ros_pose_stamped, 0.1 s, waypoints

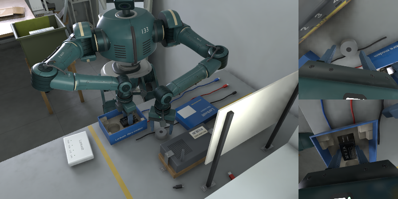R 323 -95 45, 1 1 -100, 97 23 1, 43. L 433 35 36, 0 -1 -100, -53 -85 0, 73. Base. Camera 1089 -226 855, -71 22 -67, 31 95 -1
right_pose: {position: {x: 0.3234, y: -0.0951, z: 0.0448}, orientation: {x: -0.619, y: -0.785, z: -0.006, w: 0.000}}
right_gripper: {position: 0.0434}
left_pose: {position: {x: 0.4334, y: 0.0348, z: 0.0362}, orientation: {x: 0.961, y: -0.278, z: 0.001, w: 0.003}}
left_gripper: {position: 0.0730}
base: {forward: 0.0000, left: 0.0000, turn_left: 0.000}

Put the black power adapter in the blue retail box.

right_pose: {position: {x: 0.3237, y: -0.0950, z: 0.0376}, orientation: {x: -0.619, y: -0.785, z: -0.007, w: 0.000}}
right_gripper: {position: 0.0385}
left_pose: {position: {x: 0.4332, y: 0.0348, z: 0.0334}, orientation: {x: 0.961, y: -0.278, z: 0.001, w: 0.003}}
